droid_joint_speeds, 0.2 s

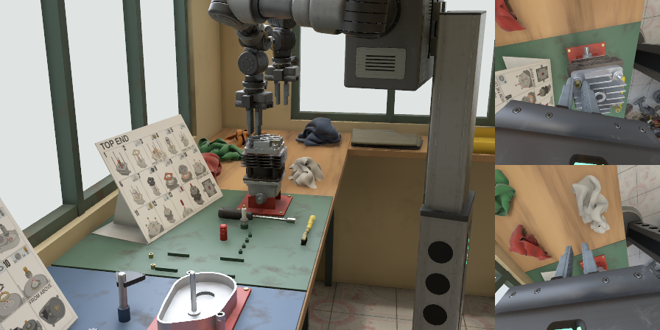R joints 102 41 -118 109 -69 3 62, 491 -310 1083, 0 0 -100, -100 -7 0, 18. L joints 95 -10 -116 84 -64 8 -95, 473 -41 1037, -1 1 -100, -99 17 1, 16. Torso joints 916. Base. Camera -261 1545 1435, 41 -87 -28, -90 -43 -1

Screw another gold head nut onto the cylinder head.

[0.00, 0.00, 0.00, -0.01, 0.00, 0.00, -0.01, 0.84, -0.20, 0.06, 0.32, -0.10, -0.35, -0.19, 1.88, 0.85, 0.000, 0.000, 0.000, 0.00]
